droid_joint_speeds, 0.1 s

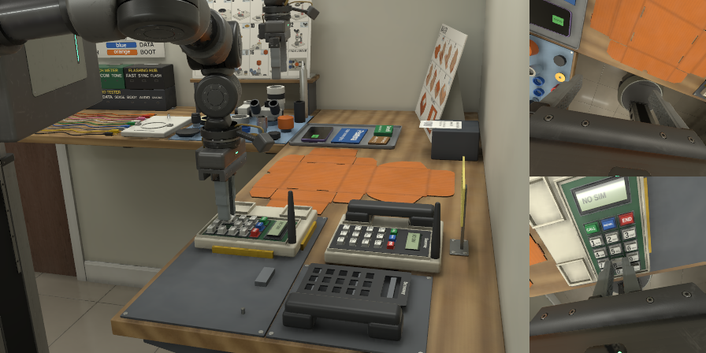R joints 98 12 -112 109 -69 1 14, 458 -95 857, 0 0 -100, -15 -99 0, 15. L joints -46 135 44 106 -71 25 143, 495 396 1029, 0 0 -100, 0 -100 0, 110. Torso joints 701. Base. Camera 691 -1047 1240, -16 94 -31, 99 15 -5

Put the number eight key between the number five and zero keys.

[-0.04, 0.00, -0.02, 0.01, 0.01, -0.05, 0.01, 0.88, 0.00, -0.01, 0.00, 0.00, 0.00, 0.00, -0.01, 0.00, 0.000, 0.000, 0.000, 0.00]
